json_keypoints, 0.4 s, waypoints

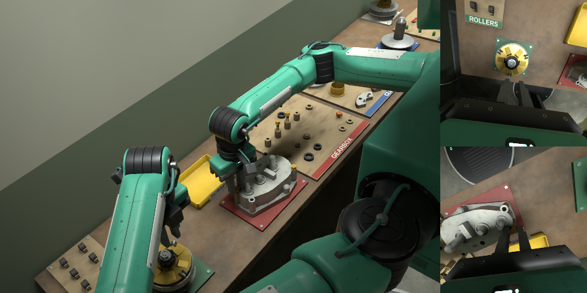R 477 110 79, 0 0 -100, 21 98 0, 19. L 439 359 175, 0 0 -100, -1 -100 0, 19. Base. Camera -32 628 880, 54 -51 -67, -75 -66 -10
{"right": {"points": [476.6, 109.9, 198.9, 473.0, 90.7, 78.9, 481.1, 128.5, 78.8]}, "left": {"points": [438.0, 359.8, 294.7, 438.4, 340.2, 174.7, 438.7, 378.8, 174.6]}, "base": [0.0, 0.0, 0.000]}

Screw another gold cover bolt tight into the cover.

{"right": {"points": [477.4, 108.6, 198.0, 490.6, 94.3, 78.1, 464.1, 122.5, 78.0]}, "left": {"points": [438.0, 359.4, 294.8, 438.4, 340.0, 174.8, 438.7, 378.6, 174.8]}, "base": [0.1, 0.1, 0.000]}
